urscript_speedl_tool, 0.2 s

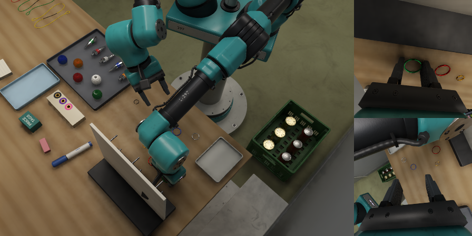R -30 786 502, 41 83 -37, -85 20 -49, 54. L 12 959 314, -1 100 -1, -69 0 73, 39. Camera 972, 4 88 48, 100 -4 0

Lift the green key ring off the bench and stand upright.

speedl(in_tool([0.001, -0.001, 0.001, 0.00, 0.00, 0.00]), a=5) # right
rq_move(109) # right
speedl(in_tool([0.000, 0.000, 0.000, 0.00, 0.00, 0.00]), a=5) # left
rq_move(177) # left
